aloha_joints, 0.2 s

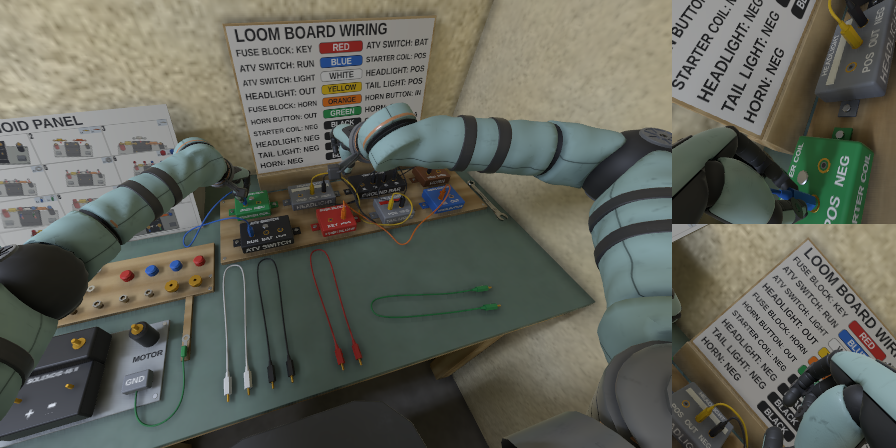R joints 77 66 -65 118 60 -80 98, 559 -164 224, 35 3 -94, 93 9 35, 12, tips 14 22 91, 14 57 92, 5 37 62. L joints 77 22 -61 48 75 -58 27, 681 54 68, 6 9 -99, -86 50 -1, 0, tips 12 -31 104, 13 -48 105, 6 -38 53. Torso joints 279. Base. Head -16 43. Camera 117 -24 546, 64 -20 -74, -27 -96 2
[1.348, 0.389, -1.072, 0.831, 1.314, -1.016, 0.463, 0.00, 0.012, -0.031, 0.104, 0.013, -0.048, 0.105, 0.006, -0.038, 0.053, 1.351, 1.144, -1.133, 2.055, 1.042, -1.396, 1.706, 0.15, 0.014, 0.022, 0.091, 0.014, 0.057, 0.092, 0.005, 0.037, 0.062, 0.279, 0.000, 0.000, 0.000, -0.279, 0.751]

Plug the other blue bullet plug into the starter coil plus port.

[1.336, 0.372, -1.075, 0.799, 1.306, -0.990, 0.438, 0.00, 0.016, -0.060, 0.089, 0.019, -0.019, 0.089, 0.006, -0.038, 0.052, 1.352, 1.141, -1.134, 2.048, 1.043, -1.393, 1.701, 0.15, 0.014, 0.021, 0.091, 0.014, 0.057, 0.091, 0.005, 0.037, 0.062, 0.279, 0.000, 0.000, 0.000, -0.282, 0.751]
